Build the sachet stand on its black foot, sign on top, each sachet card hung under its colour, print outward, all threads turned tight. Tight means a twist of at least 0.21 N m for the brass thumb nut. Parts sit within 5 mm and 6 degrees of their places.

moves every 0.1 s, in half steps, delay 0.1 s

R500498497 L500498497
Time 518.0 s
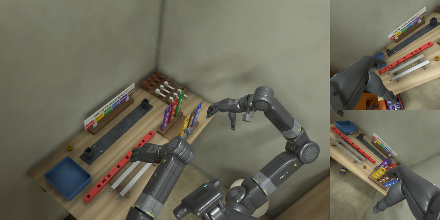C548 R584708425500600500415500552096t515488623i521606624m504606625r487607622l472604602e664707394 L510715375500600500585500448096t515512623i521394624m504394625r487393622l472396602e498692294

R502494497 L502494497
R503486495e501496508 L503486495e501498506
R505476493502500501500e505488511 L506476495502500501500e500492507
R505468493e508478513 L505468493e503484507
R503464495502500501500e509466511 L503462495e505476503
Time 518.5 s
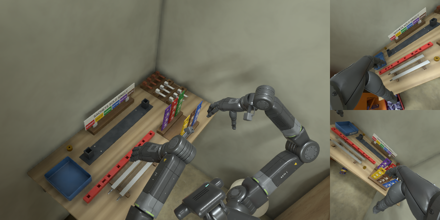C548 R585705425499600500415499552096t515488623i521606624m504606625r487607622l472604602e665704395 L511712375500600500585500448096t515512623i521394624m504394625r487393622l472396602e498690295

R502458497e510456510 L502456497e508468503
R502450497e510446507 L502450497502500501500e512462501
R502444497e507442505 L501444496e514460500
R501442496e506440502 L500442497e516460502
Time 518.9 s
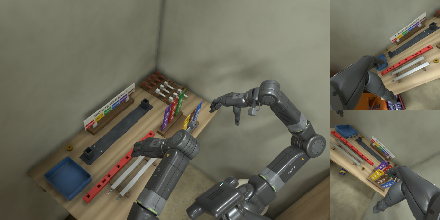C548 R586696424499600500415499552096t515488623i521606624m504606625r487607622l472604602e667693396 L512702374499600501585501448096t515512623i521394624m504394625r487393622l472396602e500682295

R500446497e508444503 L500446497e516460502
R500452497e510448503 L500454497e514460500
R501454498e512448501 L501454498e516458499
R500454497e510448500 L502456497e516460499
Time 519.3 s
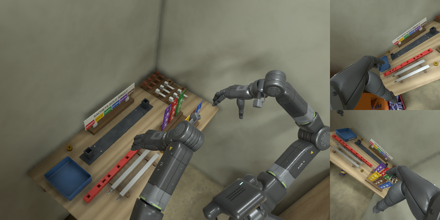C548 R586686424499600500415499552096t515488623i521606624m504606625r487607622l472604602e668682396 L512692374499600501585501448096t515512623i521394624m504394625r487393622l472396602e503674294

R500452497e508448499 L501454496e516460499
R500454497e508450499 L500456497e516462499
R500458497e510454500 L500458497e514462500
R500458497e510454500 L500458497e514462500
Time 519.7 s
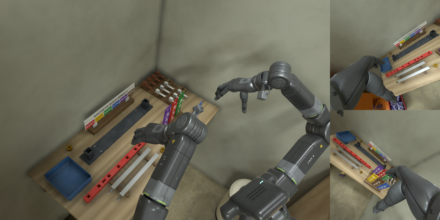C548 R586677424499600500415499552096t515488623i521606624m504606625r487607622l472604602e670671396 L512683374499600501585501448096t515512623i521394624m504394625r487393622l472396602e506666293

R500454497e508450499 L500454497e514462500
R500454497e508450499 L500454497e516460502
R500456497e507452500 L500458497e514462500
R500454497e506452499 L500458497e514462500
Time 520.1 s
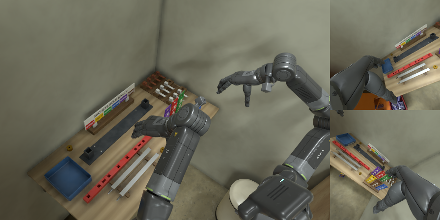C548 R586668424499600500415499552096t515488623i521606624m504606625r487607622l472604602e671660395 L512674374499600501585501448096t515512623i521394624m504394625r487393622l472396602e508658293

R498454499e506452499 L498456499e515462503
R498456499e506452499 L498456499e515462503
R500458497e506454499 L500460497e513464502
R500458497e504456501 L500460497500500500500e513464502
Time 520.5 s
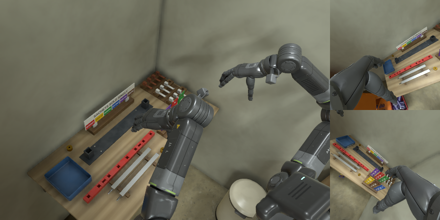C548 R586659424499600500415499552096t515488623i521606624m504606625r487607622l472604602e672649395 L512666375499600501585501448096t515512623i521394624m504394625r487393622l472396602e510651293

R498456499e503454500 L498456496e512464504
R497456498e503454500 L498458499e512464504
R497456498e503454500 L497456498500500500500e512462504
R498458499e503456502 L498460499e512464504
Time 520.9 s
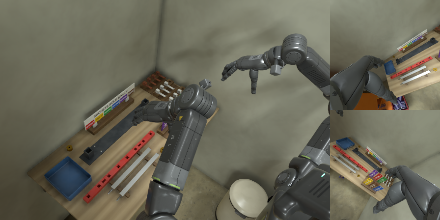C548 R585651424499600500415499552096t515488623i521606624m504606625r487607622l472604602e672640394 L511658375499600501585501448096t515512623i521394624m504394625r487393622l472396602e512643293

R498456499e502454501 L500456497e511464505
R498456499e502454501 L498458499e509464504
R497454498500500500500e502452501 L497456498e509462504
R497454498e500454503 L497456498e510462507
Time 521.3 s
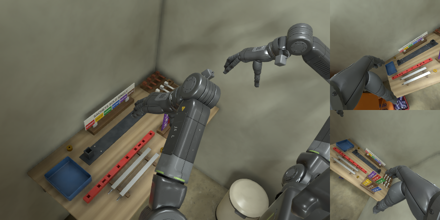C548 R585642425499600500415499552096t515488623i521606624m504606625r487607622l472604602e672630394 L511649375499600500585501448096t515512623i521394624m504394625r487393622l472396602e514636293

R497454498e499454502 L497454498e510464507
R498456499e500458503 L498456499498500499500e509466509
R498458499e500458503 L498460499e507466507
R498458499498500499500e501460506 L500460497e504468508
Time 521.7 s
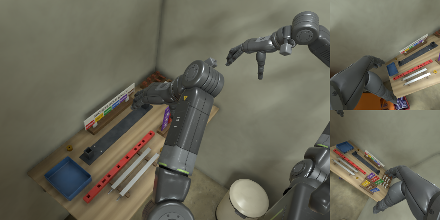C548 R585634425499600500415499552096t515488623i521606624m504606625r487607622l472604602e672620394 L511640375500600500585500448096t515512623i521394624m504394625r487393622l472396602e515629294

R500464497e501464506 L498466496e499474504
R498472496e503474507 L500472497e500482507
R498480496e501486506 L498482499e501492508
L500490497e503502510
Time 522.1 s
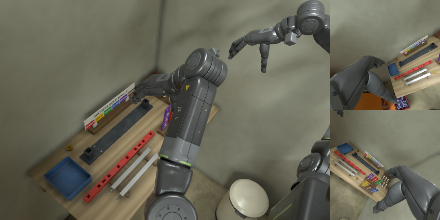C548 R585627425499600499415500552096t515488623i521606624m504606625r487607622l472604602e673614396 L511634375500600500585500448096t515512623i521394624m504394625r487393622l472396602e515625295

L500496497
hold
hold
hold
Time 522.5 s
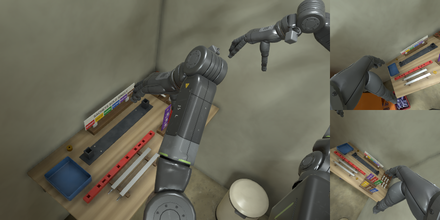C548 R585627425499600499415500552096t515488623i521606624m504606625r487607622l472604602e673614396 L510634375500600500585500448096t515512623i521394624m504394625r487393622l472396602e515626296

E503510
R500496497 E510535
E518566
E525588
E525590
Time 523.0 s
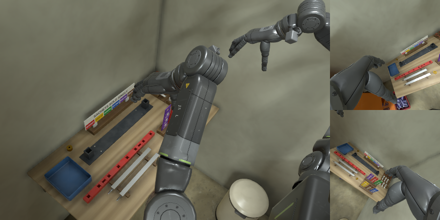C548 R585627425499600499415500552096t515488623i521606624m504606625r487607622l472604602e673614396 L510634375500600500585500448096t515512623i521394624m504394625r487393622l472396602e515625296

E520570
hold
hold
hold
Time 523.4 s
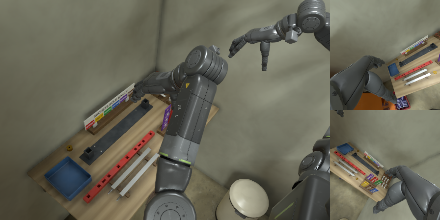C548 R585627425499600499415500552096t515488623i521606624m504606625r487607622l472604602e672614396 L510634375500600500585500448096t515512623i521394624m504394625r487393622l472396602e515625296

hold
hold
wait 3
R503498500499502501500
R504502504497506503500
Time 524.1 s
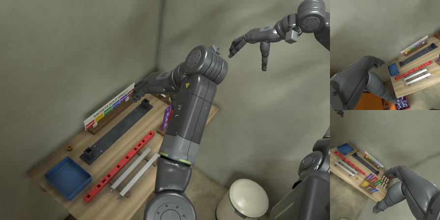C548 R585627425499600499415500553096t515488623i521606624m504606625r487607622l472604602e673614396 L510633375500600500585500448096t515512623i521394624m504394625r487393622l472396602e515625296

R509506508493510505500
R512512511489514509500
R515516516485518510500e516530506
R515520519482522513500e517532505
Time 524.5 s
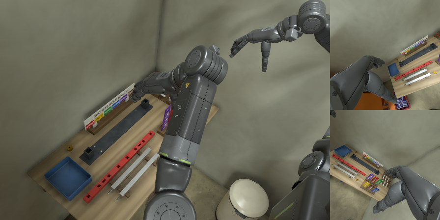C548 R587629428493599492420499560096t515488623i521606624m504606625r487607622l472604602e675619397 L510634375500600500585500448096t515512623i521394624m504394625r487393622l472396602e515625296

R514524521478526515500
R511530521475526515500
R505536521472528515500
R499540521470530518500
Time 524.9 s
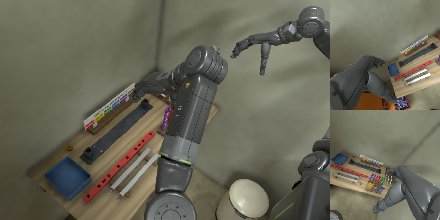C548 R589636432479595478433502574096t515488623i521606624m504606625r487607622l472604602e678628399 L511633375500600500585500448096t515512623i521394624m504394625r487393622l472396602e515625296

R489544517467530518500
R479548514462528517500e498560520
R466552507462526514500e485558525
R452558502465524511500e476564529
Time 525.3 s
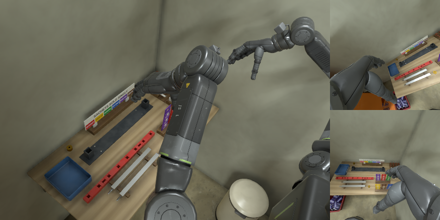C548 R584645435461584461448515584096t515488623i521606624m504606625r487607622l472604602e678641404 L511633375500600500585500448096t515512623i521394624m504394625r487393622l472396602e515625296

R439564495469520507500e467562532 L498498496501500499500
R430572487476516502500e459552533
R423576478486510495500e452546529 L500498497
R420584469495504490500e446538529 Le506498505
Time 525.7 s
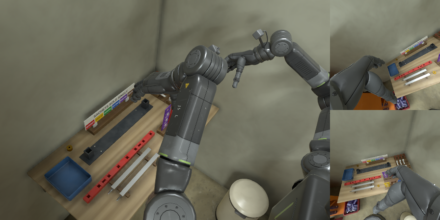C548 R570659433455575452457529586096t515488623i521606624m504606625r487607622l472604602e669652410 L510633375500600500585500448096t515512623i521394624m504394625r487393622l472396602e515626295

R419588461505498486500e444530528
R423588453515492484500e442522525
R427588446521488484500e441516522
R430582440526484486500e441510519
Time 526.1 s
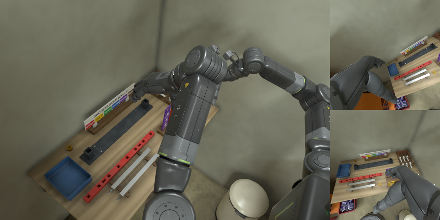C548 R554678425465583456456527586096t515488623i521606624m504606625r487607622l472604602e657657416 L510633375500600500585500448096t515512623i521394624m504394625r487393622l472396602e515625295

R437572436529480489500e441502516
R442564433531478487500e437496515
R448556433531478490500e437490512
R455548434531476493500e442488509
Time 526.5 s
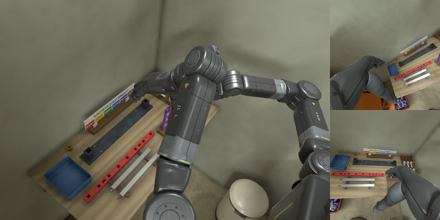C548 R542692413478593470446514583096t515488623i521606624m504606625r487607622l472604602e644657419 L510633375500600500585500448096t515512623i521394624m504394625r487393622l472396602e515625296

R462544435531476496500e448488506
R469536436530476497500e449484505
R474530440528474499500e453476503
R480528446525476499500e455480502
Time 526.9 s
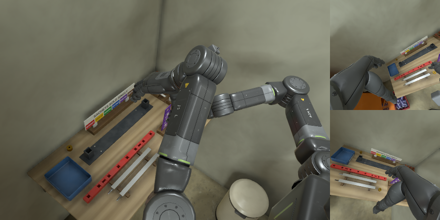C548 R535701402485598487432499573096t515488623i521606624m504606625r487607622l472604602e633653420 L510634375500600500585500448096t515512623i521394624m504394625r487393622l472396602e515626296

R485522451524478500500e463480499
R490520455521480501500e465480497
R493516461518480501500e469476496
R497512468517482499500e476480497
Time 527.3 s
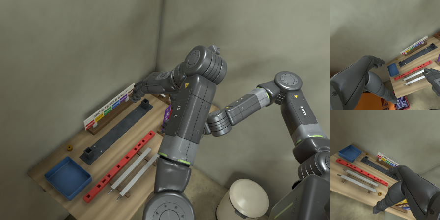C548 R532706394486599500422489562096t515488623i521606624m504606625r487607622l472604602e625649420 L510634375500600500585500448096t515512623i521394624m504394625r487393622l472396602e515625296

R499510472516484501500e477482495
R499506477513488501500e481484496
R499504483508492500500e490488499
R501504487506494500500e491492498
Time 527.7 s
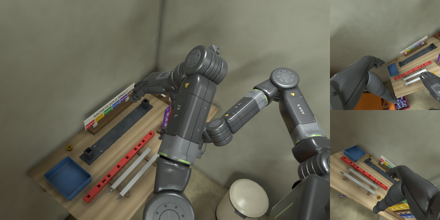C548 R532707390485599508417483553096t515488623i521606624m504606625r487607622l472604602e621646420 L510633375500600500585500448096t515512623i521394624m504394625r487393622l472396602e515625296

hold
R501496496
hold
hold
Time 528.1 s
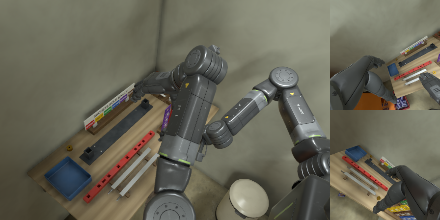C548 R532708389485599509416483552096t515488623i521606624m504606625r487607622l472604602e621645419 L510633375500600500585500448096t515512623i521394624m504394625r487393622l472396602e515625296

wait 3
R503496494
hold
hold
R500496497
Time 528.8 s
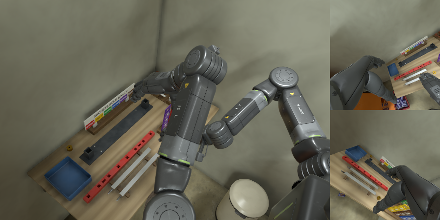C548 R532708389485599509416483552096t515488623i521606624m504606625r487607622l472604602e621645419 L510633375500600500585500448096t515512623i521394624m504394625r487393622l472396602e515625296

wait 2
B503499500
B510496498
B520492496
B529488495
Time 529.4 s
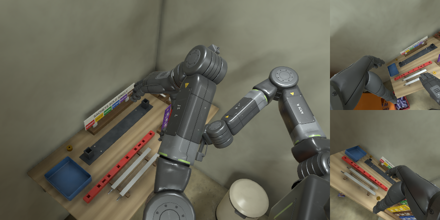C548 R531707391485598509416482552096t515488623i521606624m504606625r487607622l472604602e619645423 L510633377500600501585500447096t515512623i521394624m504394625r487393622l472396602e513625300

B538484494
B546481492
B551478490
B555477490
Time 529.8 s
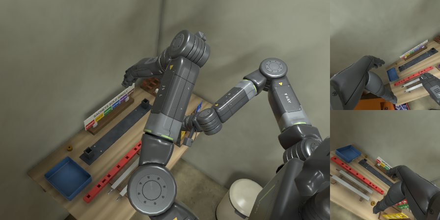C548 R522708408485599509417483554096t515488623i521606624m504606625r487607622l472604602e610645439 L500633395500600500584500446096t515512623i521394624m504394625r487393622l472396602e501625318

B558476490
B559476490
B556476490
B554477490
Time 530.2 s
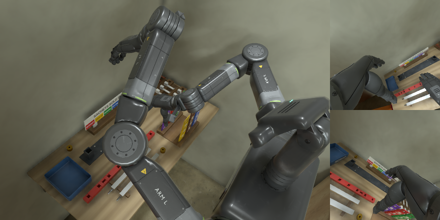C548 R510708433486599510419483556096t515488623i521606624m504606625r487607622l472604602e599645461 L488634420500600500582500443096t515512623i521394624m504394625r487393622l472396602e487625343

B549480491
B543483492
B535486494
B526489495
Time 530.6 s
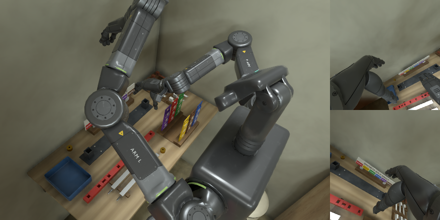C548 R501708453486599510421483558096t515488623i521606624m504606625r487607622l472604602e591645477 L478634442500600500581500441096t515512623i521394624m504394625r487393622l472396602e476625362

B517493497
B507497499
hold
hold
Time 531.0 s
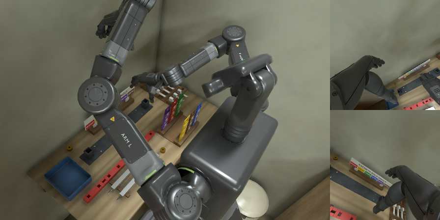C548 R498708459486599510421483559096t515488623i521606624m504606625r487607622l472604602e589645481 L475634447500600500580500440096t515512623i521394624m504394625r487393622l472396602e473625367

B500500500
Li501500500r500507501l500501501
Li502500500m501500500r500533498l502518507
Lm502500500r502562474l505549500
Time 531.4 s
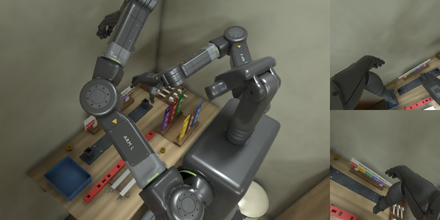C548 R498708459486599510421483559096t515488623i521606624m504606625r487607622l472604602e589645481 L476633447500600500580500440096t515512623i522394624m504394625r488397622l472397603e474625367

Li502500500r502556453l507563474
Lr503532451l505544454
Ll503517458
Lr500501490
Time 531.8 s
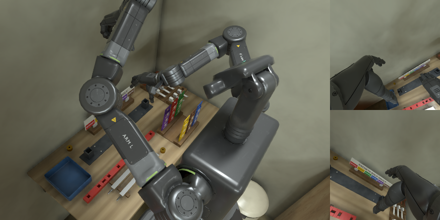C548 R498708459486599510421483559096t515488623i521606624m504606625r487607622l472604602e589645481 L476633447500600500580500440096t515512623i524395624m506394625r490460574l478462572e473625367

Ll501500496
L504508488t500495501i500508501m500505500r500499496l500500498
L516526467503500500500t500490501i500514501m500511500e468506470
L527546442504500501500t500489501i500514501m500512500e447504444
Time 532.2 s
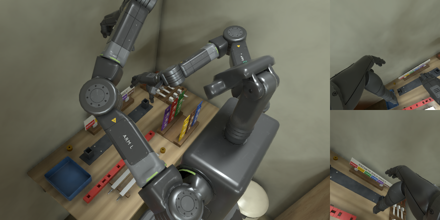C548 R498708459486599510421483559096t515488623i521606624m504606625r487607622l472604602e589645481 L476635446500600500580500440096t515510624i524400625m506396625r490460568l479461561e471626365

L536562421506500502500t500487500i500511500m500512500e441498429
L539574417507500501500t500488500i500511500m500512500e448494424
L540586422506500499500t500487500i500511500m500512500e458488427
L537594430504500498500t500487500i500511500m500512500e472484438
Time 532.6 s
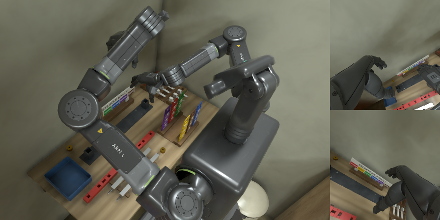C548 R498708459486599510421483559096t515488623i521606624m504606625r487607622l472604602e589645481 L483648432499600505580504440065t515494624i524416626m506412625r490460566l478461560e459625350

L532600439503500500500t500488500i500512500m500512500e474500452
L527604445504500501500t500490500i500511500m500512500e473528469
L524606450506502499500t500491500i500506500m500505500e473550482
L521610453507502501500t500498500i500503500m500505500e477554487
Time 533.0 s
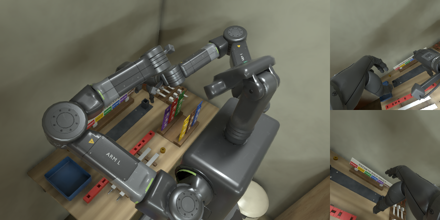C548 R498708459486599510421483559096t515488623i521606624m504606625r487607622l472604602e590645481 L489669420498600509580507440037t515480624i524430626m506427625r490460566l478461560e454629343

L521610456507500501500t500497500m500503500
L520610458509500502500t500499500i500502500m500502500
L519610462509500502500t500491499i499505499m500504499r500500498l501499498
L518612463507500501500t500499500i500500499m501500500r501500500l501500500
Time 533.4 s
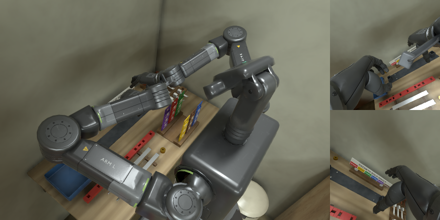C548 R498708459486599510421483559096t515488623i521606624m504606625r487607622l472604602e590645481 L492692412498599515580511441031t515477624i524432626m506430625r490460566l478461560e450642342

Re500502500 L517612465506500502500t500499500i500499500m501500500e495570506
L517614465506500502500t500502500r500500501l500500501e498570509
L516612467507502501500t500501500e504572505
L516614467507500501500e504584501
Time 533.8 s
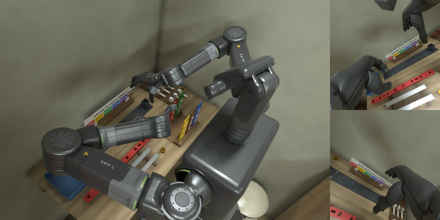C548 R498708459486599510421483559096t515488623i521606624m504606625r487607622l472604602e590646481 L496715406497598519580514441028t515475624i524432625m507431625r490460566l479461560e450657344

L514612468507500501500e509596492
L516614467506500502500e513598490
L514614468506500502500e517592488
L514612468509500502500e520582488
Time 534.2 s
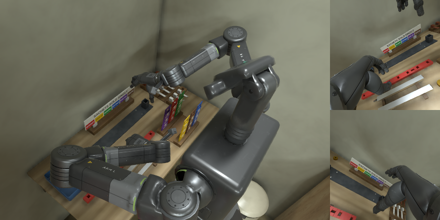C548 R498708459486599510421483559096t515488623i521606624m504606625r487607622l472604602e590645481 L499739400497597523579517441029t515475624i524432626m507431625r490460566l479461560e452676342

L514614468509500502500e523598464
L515606471507502501500e527606442
L512592479e530598435
L505566486502500501500e526568450
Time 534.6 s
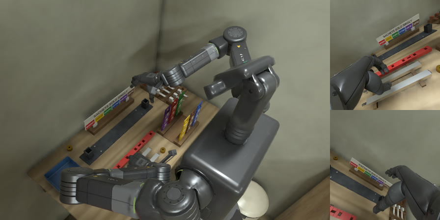C548 R498708459486599510421483559096t515488623i521606624m504606625r487607622l472604602e590645481 L501761394496596528579520442029t515475624i524432626m507431625r490460566l479461560e457696332

L499532494
L498508499
hold
hold
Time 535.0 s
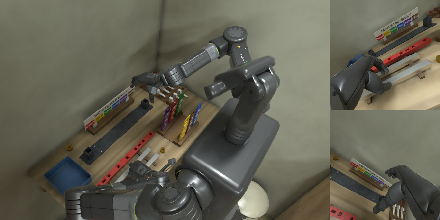C548 R498708459486599510421483559096t515488623i521606624m504606625r487607622l472604602e590645481 L502768393496596528579521442029t515475624i524432626m507431625r490460566l479461560e459700329

hold
L500498497
hold
L500496497
L500496497
hold
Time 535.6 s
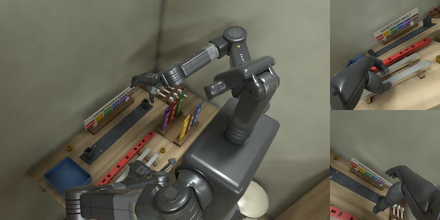C548 R498708459486599510421483559096t515488623i521606624m504606625r487607622l472604602e590645481 L502768393496596528579521442029t515475624i524432626m507431625r490460566l479461560e459700329

hold
L501514498
L504528498503500500500
L504536498
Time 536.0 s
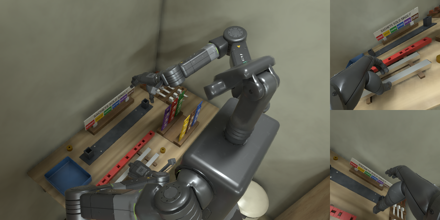C548 R498708459486599510421483559096t515488623i521606624m504606625r487607622l472604602e590645481 L502771393496596529579521442029t515475624i524432626m507431625r490460566l479461560e460701329

L501534498
L500522497
hold
hold
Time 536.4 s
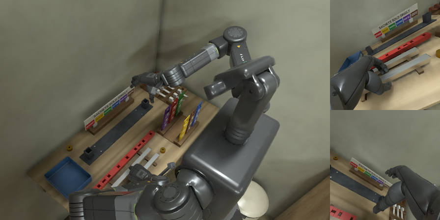C548 R498708459486599510421483559096t515488623i521606624m504606625r487607622l472604602e590645481 L502775393496595529579521442029t515475624i524432626m507431625r490460566l479461560e462704328

hold
Lt500496500i500505500m500505500
hold
Lt500496500i500506500m500505500
Lt500496500i500506500m500505500
Li500506500m500505500
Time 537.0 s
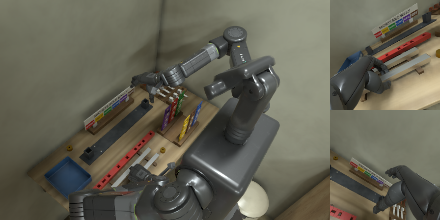C548 R498708459486599510421483559096t515488623i521606624m504606625r487607622l472604602e590645481 L502775393496595529579521442020t515471624i524437626m507436625r490460566l479461560e461704328

Lt500501500i500500499m500505500
Lt500497499i499504499m499501499
Lt501489497i499507498m499503498r500500498l500500498
Lt501482495i499510497m499506497r500500497l501500497
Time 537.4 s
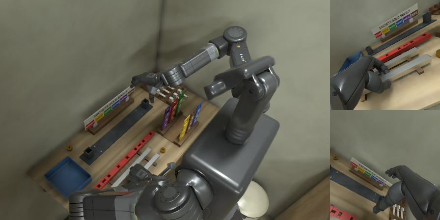C548 R498708459486599510421483559096t515488623i521606624m504606625r487607622l472604602e590645481 L502775393496595529579521442017t515471624i524439626m506439625r490460566l478461559e461704328

Lt502481494i498511496m500508496
Lr500500497l501499497
Lm500508497r500500497
L498486499t501482494l501500498e494490508
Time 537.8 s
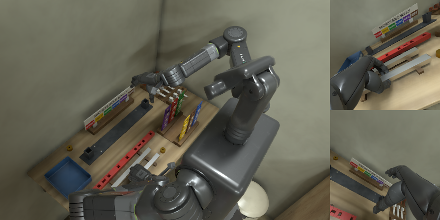C548 R498708459486599510421483559096t515488623i521606624m504606625r487607622l472604602e590645481 L502775393496595529579521442015t515470624i523439625m507440625r490460562l479460556e461704328

L498462499r500500497l500500498e487480507
L496444502500502503500e482474507
L488438503498506509500i499510497r500499497l500500498e481468505
L481446505496512515500
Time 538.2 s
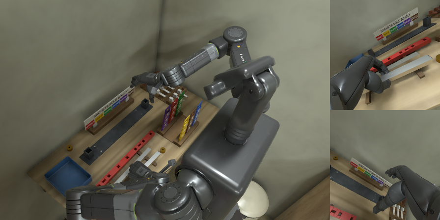C548 R498708459486599510421483559096t515488623i521606624m504606625r487607622l472604602e590645481 L501766394494596529577523441015t514470624i524440625m507439625r490460559l479460553e458699329

L474456508496516525500r500499498l500499498e486476499
L471466508495520529500e488484493
L468466508496524532500e489488484
L465466509494524534500t503481494r499499499l500499499e484480485
